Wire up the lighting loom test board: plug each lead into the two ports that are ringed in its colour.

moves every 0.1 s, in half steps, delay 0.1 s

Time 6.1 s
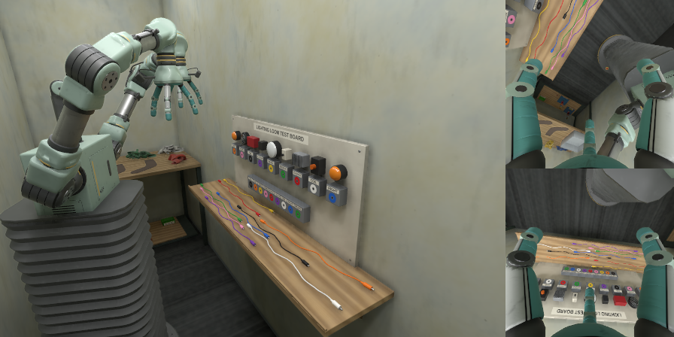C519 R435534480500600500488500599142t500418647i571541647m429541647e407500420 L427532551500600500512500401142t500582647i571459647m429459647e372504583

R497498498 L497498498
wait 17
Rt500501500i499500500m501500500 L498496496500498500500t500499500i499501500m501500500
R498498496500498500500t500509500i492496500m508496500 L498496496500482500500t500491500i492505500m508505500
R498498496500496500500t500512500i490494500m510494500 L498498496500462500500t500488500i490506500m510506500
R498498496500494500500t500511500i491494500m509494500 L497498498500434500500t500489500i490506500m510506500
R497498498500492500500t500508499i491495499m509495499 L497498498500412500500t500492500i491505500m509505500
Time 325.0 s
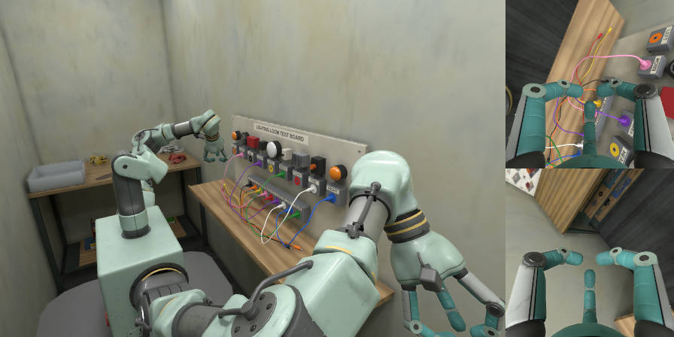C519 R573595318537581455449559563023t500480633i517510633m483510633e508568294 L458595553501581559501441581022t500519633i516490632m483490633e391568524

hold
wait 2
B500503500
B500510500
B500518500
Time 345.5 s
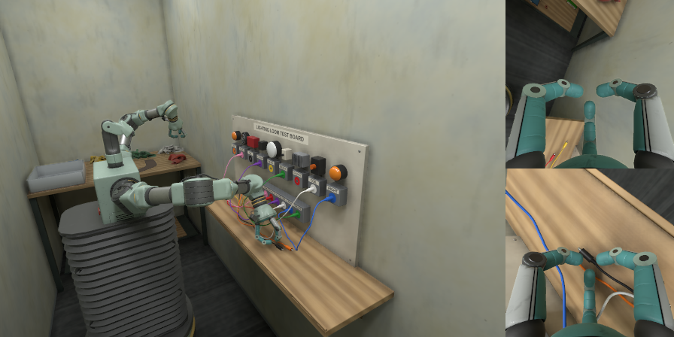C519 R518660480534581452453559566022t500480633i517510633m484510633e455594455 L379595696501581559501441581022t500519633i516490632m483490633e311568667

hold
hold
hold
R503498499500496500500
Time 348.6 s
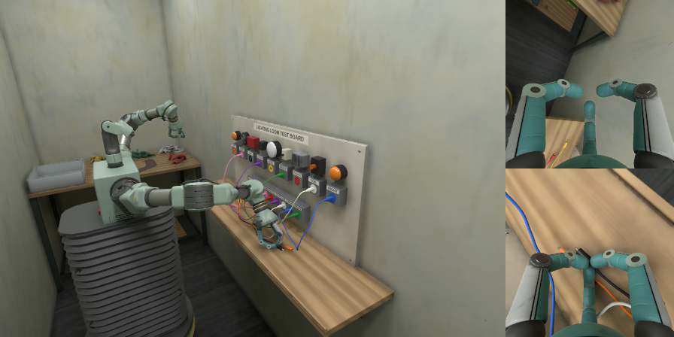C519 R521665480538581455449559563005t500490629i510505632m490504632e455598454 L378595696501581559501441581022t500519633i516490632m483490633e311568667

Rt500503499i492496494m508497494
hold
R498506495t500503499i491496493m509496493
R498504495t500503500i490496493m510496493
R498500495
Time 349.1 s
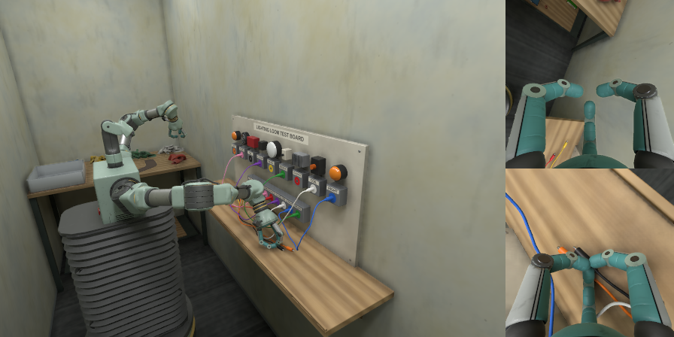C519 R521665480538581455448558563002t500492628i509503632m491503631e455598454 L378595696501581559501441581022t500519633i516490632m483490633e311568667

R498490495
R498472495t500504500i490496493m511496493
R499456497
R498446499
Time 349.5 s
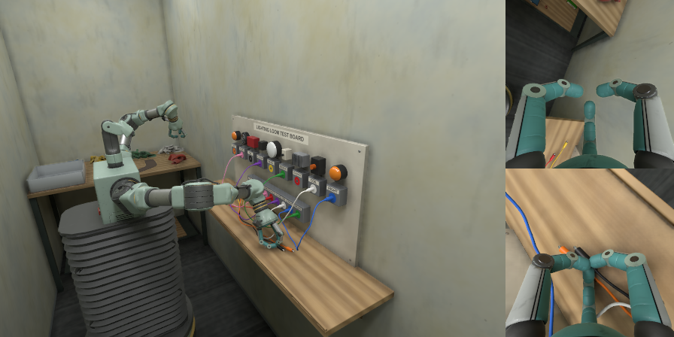C519 R521663479537581455448558563001t500493629i509503632m491503632e454596453 L379595696501581559502441581022t500519633i516490632m483490633e311568667

R497454501t500504498i488495491m512495491
hold
hold
hold
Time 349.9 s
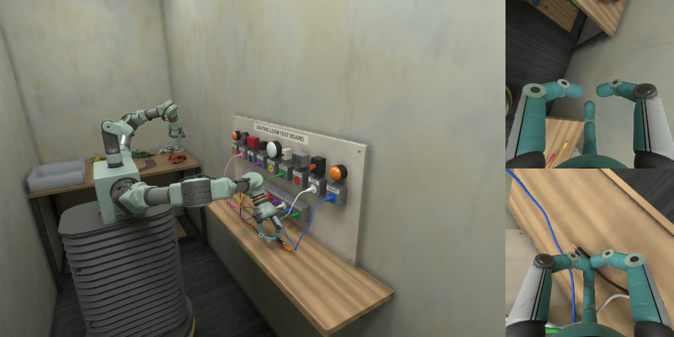C519 R521656479538581455448558563001t500494629i509504633m491504633e454594453 L378595696501581559501441581022t500519633i516490632m483490633e311568667

hold
R498496499
hold
R497496498
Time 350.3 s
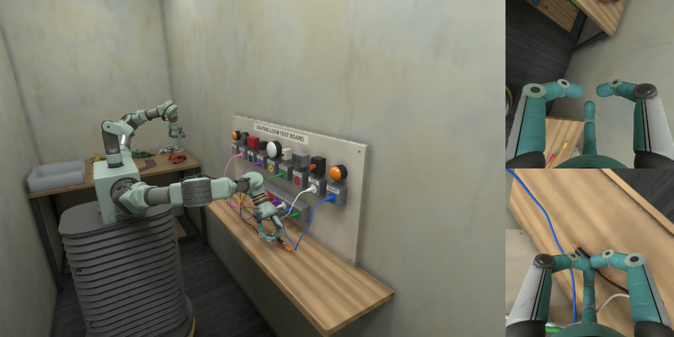C519 R521656479538581455448559562001t500494629i509504633m491504633e454594453 L379595696501581559501441581022t500519633i516490632m483490633e311568667

R490496497
R481496494
R460496489
R443494484
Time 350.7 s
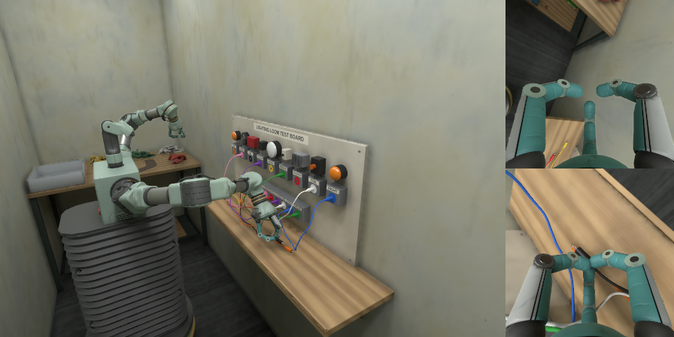C519 R518656478538581455448559562001t500494629i509504633m491504633e453594451 L379595696501581559501441581022t500519633i516490632m483490633e311568667

R422492480
R411490476e465496451
R406486475498500499500
R411476478497498501500
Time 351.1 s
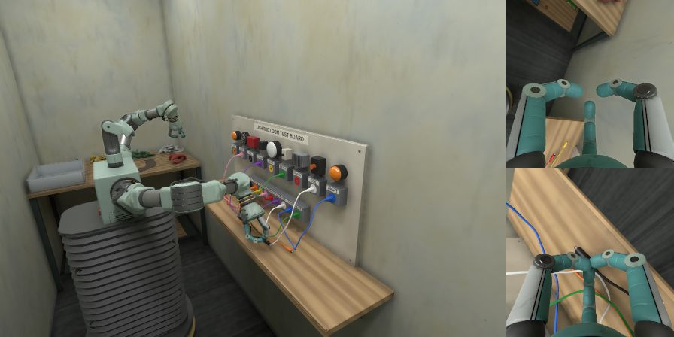C519 R504655475538581455449559562001t500494629i509504633m491504633e446593441 L379595696501581559501441581022t500519633i516490632m483490633e311568667

R427456487497492501500e466504458
R445432497499484502500
R464406507500476500500
R478386515498470499500
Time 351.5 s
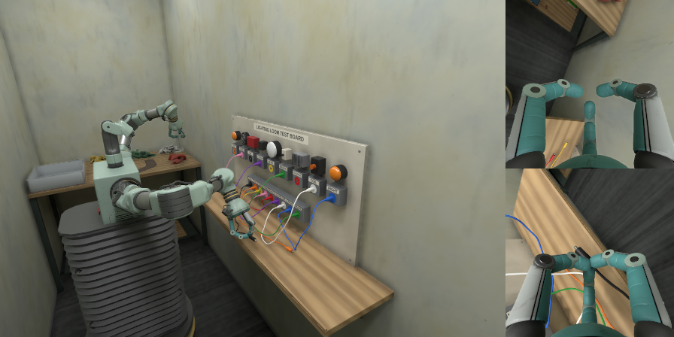C519 R493645474542581458443559557001t500494629i509504633m491504633e440593434 L379595696501581559501441581022t500519633i516490632m483490633e311568667

R487374520498468499500e480462496
R492368523498466499500
R494366524498466499500
R494366524498466499500e484456507
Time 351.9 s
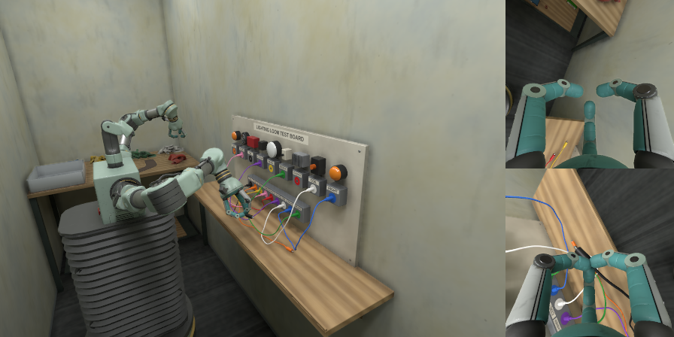C519 R492625477549580466434560546001t500494629i509504633m491504633e436588433 L379595696501581559501441581022t500519633i516490632m483490633e311568667

R491374529499466497500
R489388537501466498500
R487408552499466497500
R484432569498466499500
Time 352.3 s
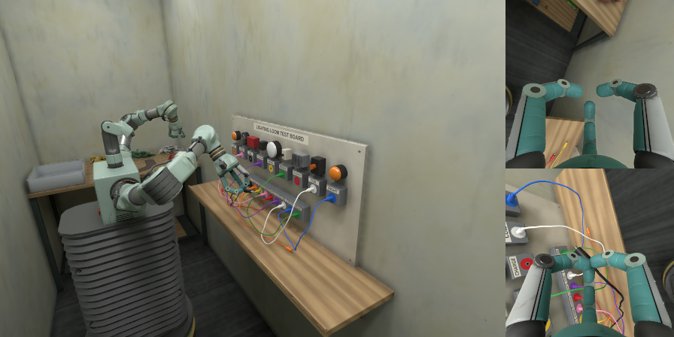C519 R490602485557579478426561529001t500494629i509504633m491504633e433578435 L379595696501581559501441581022t500519633i516490632m483490633e311568667

R483458589498468499500
R479480603501468498500
R479494612501468498500
R478498614501468498500
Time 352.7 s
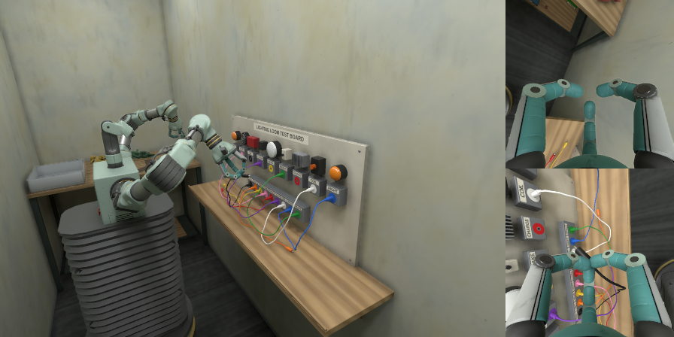C519 R487597502561579489422562514001t500494629i509504633m491504633e437572443 L379595696501581559501441581022t500519633i516490632m483490633e311568667

R477498615501468498500
R475498614501468498500
R475498614501468498500
R478498614501468498500
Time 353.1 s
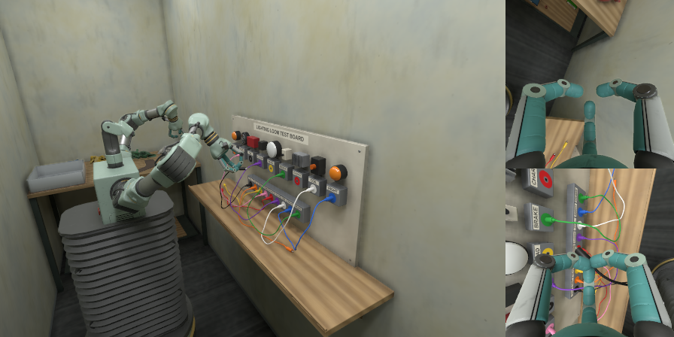C519 R484597523562578501422562498001t500494629i509504633m491504633e442568455 L379595696501581559501441581022t500519633i516490632m483490633e311568667

R478498614501468498500
R480500615501468498500
R478504614501468498500
R478508614503468499500
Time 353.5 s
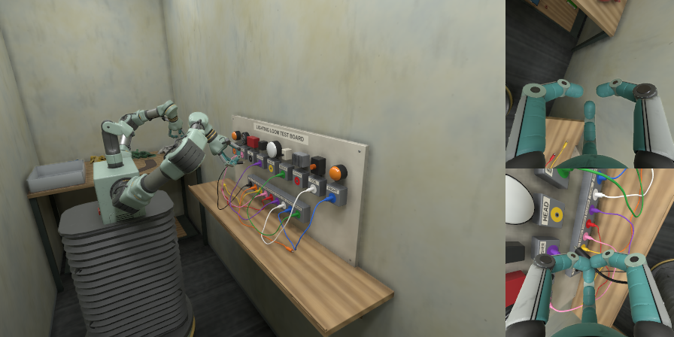C519 R480597545562578513424563483001t500494629i509504633m491504633e447566468 L378595696501581559501441581022t500519633i516490632m483490633e311568667

R478516614503468499500
R482522611503468499500
R494526606501472498500
R507524595501476498500
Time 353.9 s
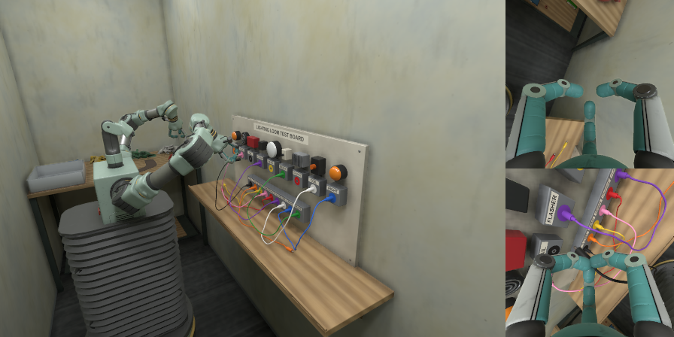C519 R477601563559577524428563471001t500494629i509504633m491504633e451567478 L378595696501581559501441581022t500519633i516490632m483490633e311568667

R523520579501482498500
R531514559500488500500
R531508535
R524502518
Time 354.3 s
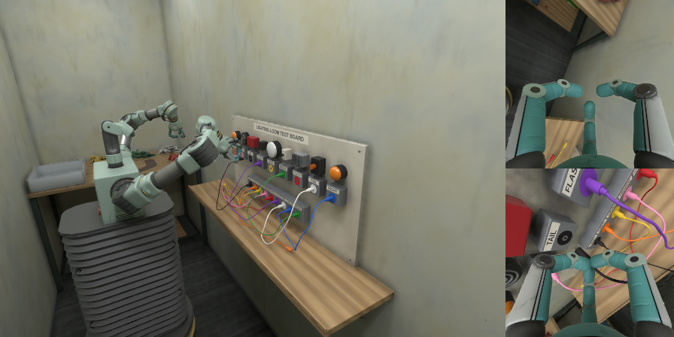C519 R482605578556578530432563463001t500494629i509504633m491504633e455570491 L378596696501581559501441581022t500519633i516490632m483490633e311568667

R514498508503500499500
R508498502
hold
hold
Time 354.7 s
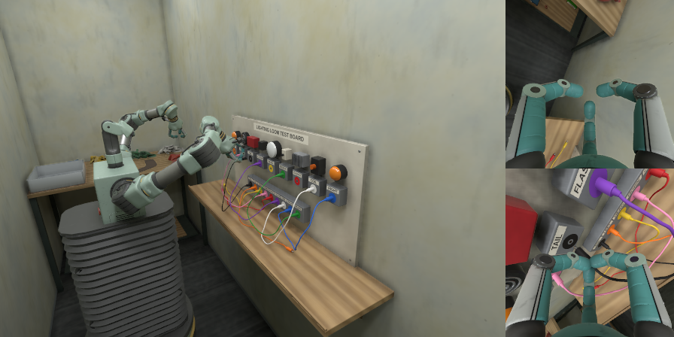C519 R484605579556577530432564464001t500494629i509504633m491504633e456571492 L378595696501581559501441581022t500519633i516490632m483490633e310568667

hold
R499496497
hold
hold
R508498502500498500500
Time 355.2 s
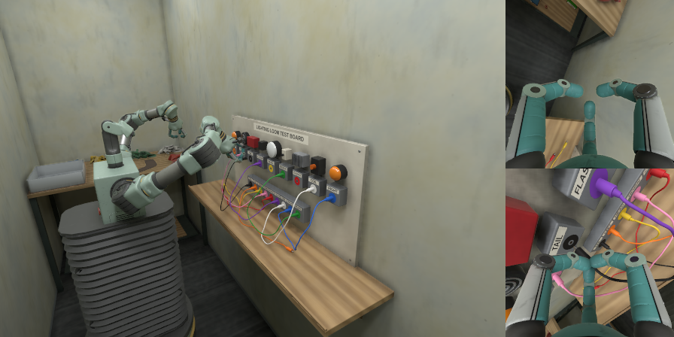C519 R484605579556577530432564464001t500494629i509504633m491504633e456571492 L378595696501581559501441581022t500519633i516490632m483490633e311568667

R518500505501496498500
R517504510
R511506509
R504508509
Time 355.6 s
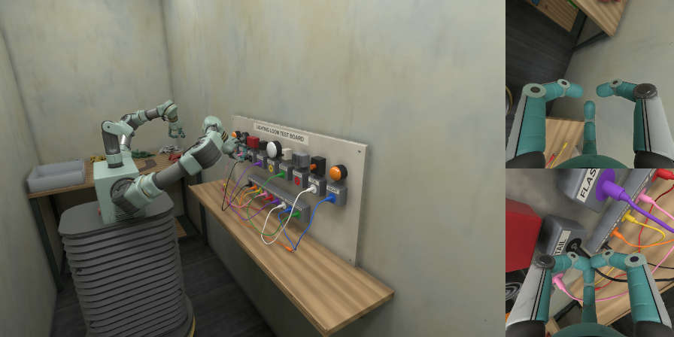C519 R487606581556577532433564463001t500494629i509504633m491504633e456573493 L379596696501581559501441581022t500519633i516490632m483490633e311568667

R502508508
R503506506
R505502503
R507496499
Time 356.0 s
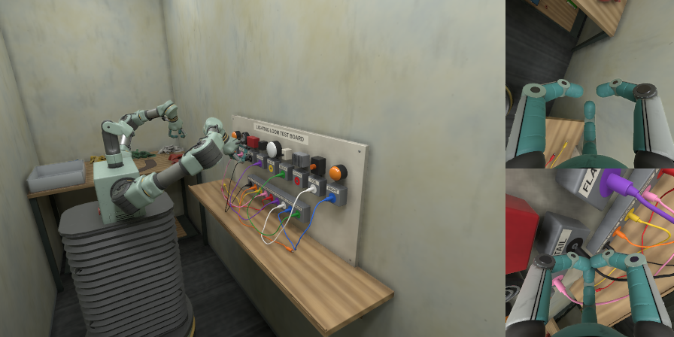C519 R487607583556577532433564463001t500494629i509504633m491504633e457573495 L378595696501581559501441581022t500519633i516490632m483490633e311568667

R510492499
hold
hold
hold
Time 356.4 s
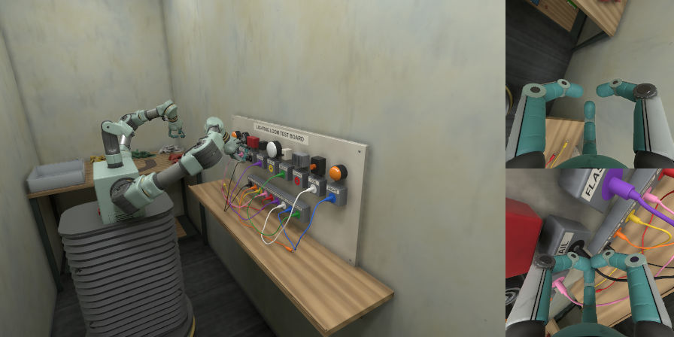C519 R488606583556577531433564463001t500494629i509504633m491504633e457573495 L378595696501581559501441581022t500519633i516490632m483490633e311568667

Ri488494491
hold
hold
hold
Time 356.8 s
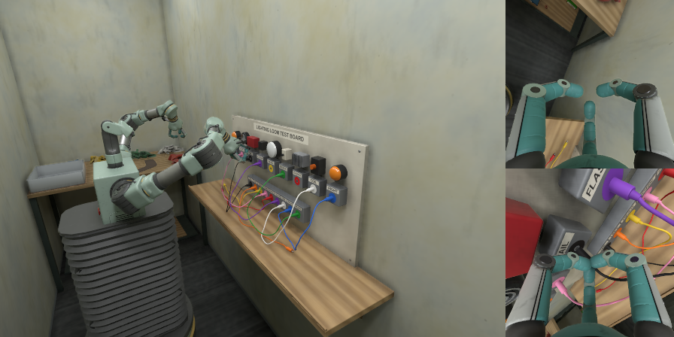C519 R488606583556577531433564463001t500494629i509504633m491504633e457573495 L378595696501581559501441581022t500519633i516490632m483490633e311568667

hold
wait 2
R508496502504500493500
R513496505508500486500
R520496509510500483500
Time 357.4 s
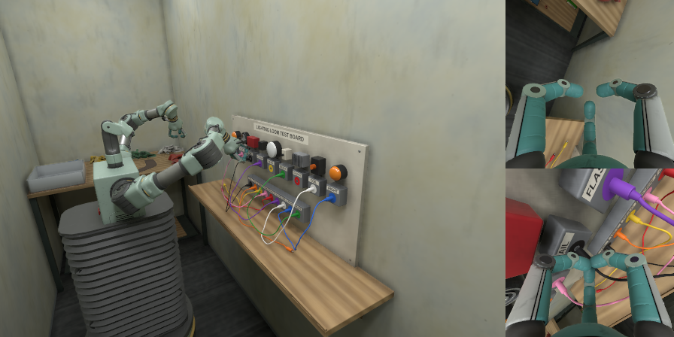C519 R489606583557575532434566463001t500494629i509505633m491505633e457574495 L378595696501581559501441581022t500519633i516490632m483490633e311568667

R524496511508500486500
R523496508
R517496507
R507498499e499496497
